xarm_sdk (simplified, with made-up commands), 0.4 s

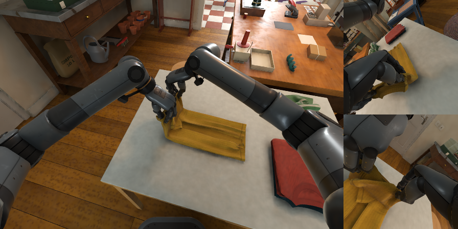R 617 -14 864, -1 -1 -100, 31 95 -1, 1, tips 16 32 124, 24 49 124, 6 50 125, -13 48 121. L 490 27 866, 0 0 -100, 24 97 0, 0, tips 15 -39 125, 24 -54 126, 6 -55 125, -13 -48 121. Base. Head 0 52. Camera 126 0 1353, 62 0 -79, 0 -100 0
right.set_servo_cartesian([616.7, -14.4, 864.1, -179.5, -0.6, 162.1])
right.set_gripper_position(10)
right.move_thumb(16.4, 31.7, 123.5)
right.move_index(23.6, 48.6, 124.2)
right.move_middle(5.6, 50.1, 124.9)
right.move_ring(-12.6, 47.6, 121.0)
left.set_servo_cartesian([489.6, 27.3, 865.8, 179.8, -0.3, 165.9])
left.set_gripper_position(0)
left.move_thumb(14.6, -38.5, 124.5)
left.move_index(24.1, -53.9, 125.7)
left.move_middle(5.6, -54.8, 125.1)
left.move_ring(-12.6, -47.8, 121.2)
base.move(0.0, 0.0, 0.0)
head.move(-0.1, 51.9)

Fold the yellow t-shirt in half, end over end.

right.set_servo_cartesian([603.2, -55.1, 897.9, -179.3, -0.9, 162.1])
right.set_gripper_position(0)
right.move_thumb(18.5, 49.3, 118.2)
right.move_index(22.6, 39.0, 120.0)
right.move_middle(5.6, 44.4, 122.1)
right.move_ring(-12.2, 47.4, 120.9)
left.set_servo_cartesian([476.2, -13.9, 899.8, 179.9, -0.4, 165.9])
left.move_thumb(18.5, -58.9, 117.5)
left.move_index(23.2, -41.5, 121.1)
left.move_middle(5.6, -48.5, 122.1)
left.move_ring(-12.7, -47.9, 120.9)
head.move(0.1, 51.9)
